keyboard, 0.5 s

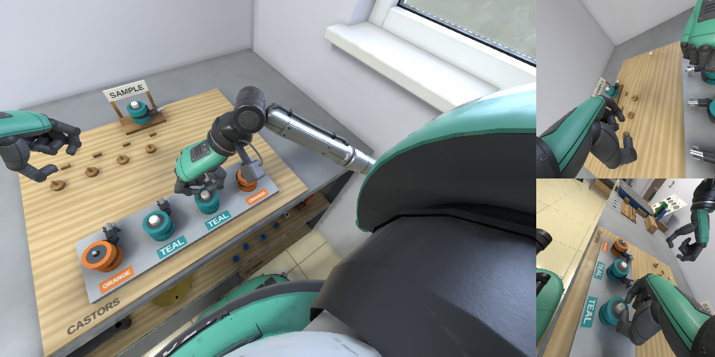R -110 413 228, -1 100 -1, -96 -1 -27, 4, tips 17 33 106, 18 61 108, 6 44 74, -10 40 66, -21 39 59. L -356 343 240, 0 100 0, -26 0 -96, 16, tips 17 -25 106, 17 -68 107, 7 -43 74, -10 -40 66, -21 -39 59. Base. Camera 498, 6 84 55, 100 -8 0

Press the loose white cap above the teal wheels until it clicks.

R> f9 x4 thumb 1 3 0 index 1 -7 0
